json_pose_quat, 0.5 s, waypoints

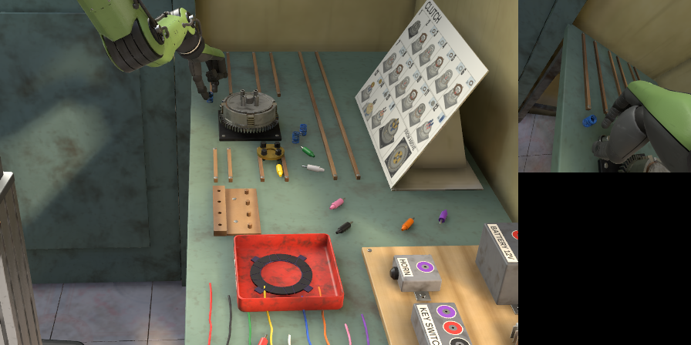R 450 -426 44, -5 -18 -98, 91 -42 3, 12, tips 16 28 124, 15 67 125, 6 43 74, -10 40 66. Base. Camera -1152 -595 814, 85 2 -53, 5 -100 3
{"arm": {"position": [0.450, -0.426, 0.044], "rotation": [0.062, 0.838, 0.537, -0.068], "gripper": 0.012, "thumb": [0.016, 0.028, 0.124], "index": [0.015, 0.067, 0.125], "middle": [0.006, 0.043, 0.074], "ring": [-0.010, 0.040, 0.066]}, "base": [0.000, 0.000, 0.000]}

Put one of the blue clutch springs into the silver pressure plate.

{"arm": {"position": [0.479, -0.423, 0.045], "rotation": [0.063, 0.835, 0.542, -0.068], "index": [0.015, 0.066, 0.125], "middle": [0.006, 0.044, 0.073]}}
